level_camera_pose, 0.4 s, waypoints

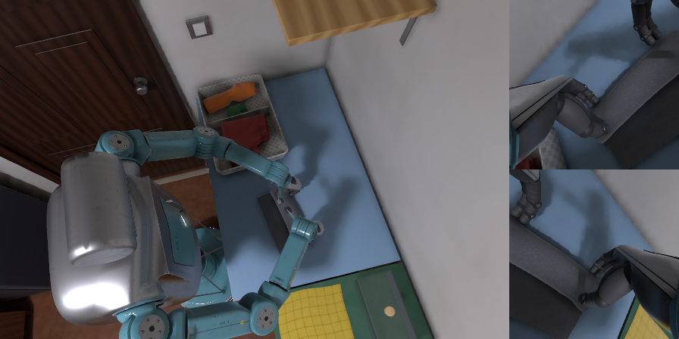R 103 1187 204, -35 93 -12, 88 37 29, 50, tips 15 15 124, 21 79 125, 4 80 126. L 34 1188 366, -35 93 -11, -88 -37 -29, 50, tips 15 -15 125, 21 -80 126, 4 -80 126. Base. Camera 2044, -7 93 37, 100 7 0
R526797301465593488588537529050t500500500i500500500m500500500 L508797341465593489412463471050t500500500i500500500m500500500 B500500500

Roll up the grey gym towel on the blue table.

R526804301465593488588537529049 L508804341464593488412462471050
